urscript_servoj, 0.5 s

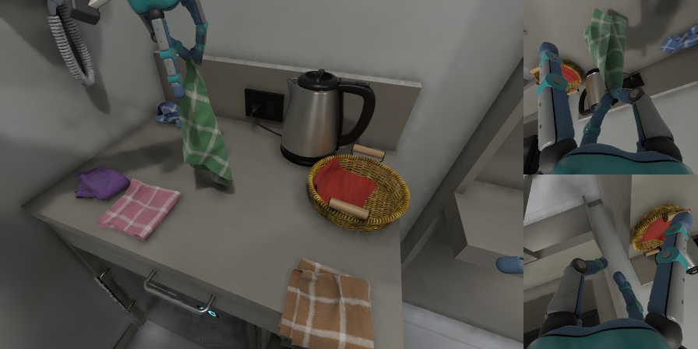R joints 73 70 -115 140 11 -64 95, 363 -270 317, 57 7 -82, 75 34 56, 16, tips 0 -15 123, 91 0 113, 0 14 123, -96 0 108. L joints 55 49 -46 106 59 -85 -25, 526 207 426, 38 -13 -91, -9 98 -18, 0, tips 0 9 124, 85 0 117, 0 -4 123, -76 0 122. Torso joints 562. Base. Head 13 41. Camera 159 18 534, 73 16 -66, 22 -98 0
servoj([1.2739, 1.2131, -2.0060, 2.4381, 0.1855, -1.1093, 1.6519]) # right
rq_move(223) # right
set_thumb([0.000, -0.015, 0.123]) # right
set_index([0.091, 0.000, 0.113]) # right
set_middle([0.000, 0.014, 0.123]) # right
set_ring([-0.096, 0.000, 0.108]) # right
servoj([0.9572, 0.8576, -0.8088, 1.8458, 1.0280, -1.4752, -0.4316]) # left
rq_move(255) # left
set_thumb([0.000, 0.009, 0.124]) # left
set_index([0.085, 0.000, 0.117]) # left
set_middle([0.000, -0.004, 0.123]) # left
set_ring([-0.076, 0.000, 0.122]) # left
set_torso([0.562])
set_base([0.000, 0.000, 0.0000])
set_head([0.2184, 0.7212])

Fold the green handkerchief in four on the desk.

servoj([1.2293, 1.2677, -2.0123, 2.4877, 0.1400, -1.1513, 1.6848]) # right
rq_move(222) # right
set_thumb([0.000, -0.016, 0.123]) # right
set_index([0.095, 0.000, 0.109]) # right
set_middle([0.000, 0.015, 0.123]) # right
set_ring([-0.097, 0.000, 0.108]) # right
servoj([1.0051, 0.7860, -0.8349, 1.7728, 1.0302, -1.4684, -0.4816]) # left
rq_move(254) # left
set_thumb([0.000, -0.001, 0.118]) # left
set_index([0.085, 0.000, 0.118]) # left
set_middle([0.000, 0.009, 0.115]) # left
set_ring([-0.075, 0.000, 0.122]) # left
set_base([0.000, -0.003, 0.0561])
set_head([0.2207, 0.7221])
